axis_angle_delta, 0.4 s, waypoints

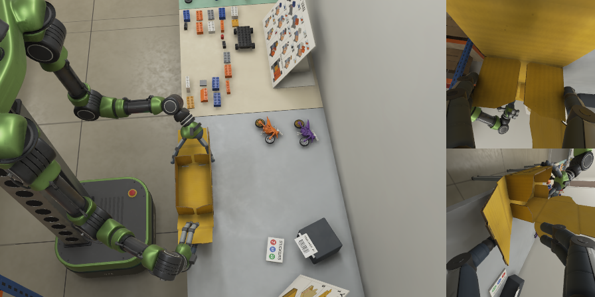R 512 -341 908, 34 81 -47, 0 50 86, 64, tips 0 -41 145, 12 40 146, -12 40 147. L 518 -12 850, -5 -81 -58, 100 -2 -5, 126, tips 0 79 144, 12 -75 146, -12 -80 144. Base. Camera 611 -850 2419, 2 49 -87, 100 -8 -3

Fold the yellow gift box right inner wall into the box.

right position: 0.0 4.6 5.6; rotation: 0.95 -0.29 -0.14 12.4; gripper: 7.1; thumb: 0.0 -0.3 0.0; index: 0.0 0.3 0.0; middle: 0.0 0.3 0.0
left position: 0.0 0.0 0.0; rotation: -0.69 -0.69 -0.21 0.1; gripper: 12.3; thumb: 0.0 -0.5 0.2; index: 0.0 0.2 0.1; middle: 0.0 0.6 0.3
base: 0.0 0.0 0.0
